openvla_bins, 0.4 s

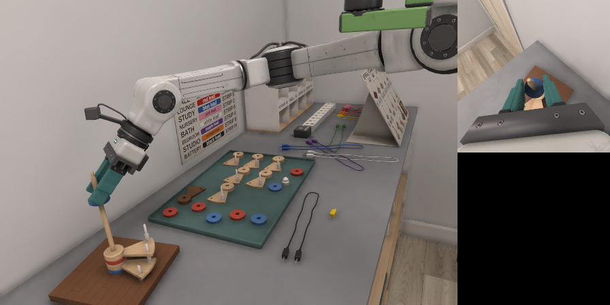R -261 80 665, -55 84 -1, -46 -29 84, 38. Base. Camera 509, -10 -92 -38

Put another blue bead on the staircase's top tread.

134 186 152 128 128 128 81 128 128 128
